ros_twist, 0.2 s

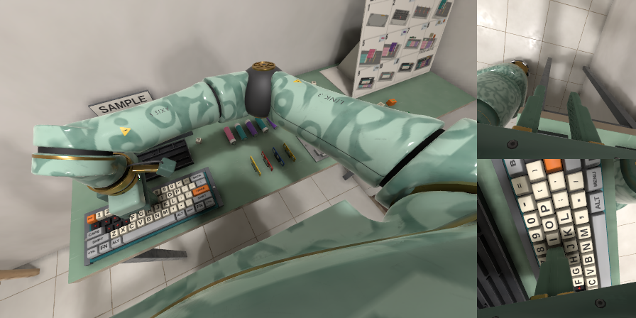R 368 115 46, 0 0 -100, -100 0 0, 0. L 340 452 121, 0 0 -100, 100 1 0, 30. Base. Head -24 60. Camera 178 -26 440, 46 -20 -87, -40 -92 0

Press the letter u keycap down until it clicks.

right_twist: {linear: {x: -0.003, y: 0.003, z: -0.031}, angular: {x: 0.00, y: 0.00, z: 0.00}}
right_gripper: {position: 0.000}
left_twist: {linear: {x: 0.000, y: 0.000, z: 0.000}, angular: {x: 0.00, y: 0.00, z: 0.00}}
left_gripper: {position: 0.030}
cmd_vel: {linear: {x: 0.000, y: 0.000}, angular: {z: 0.00}}
head: {pan: 0.00, tilt: 0.00}
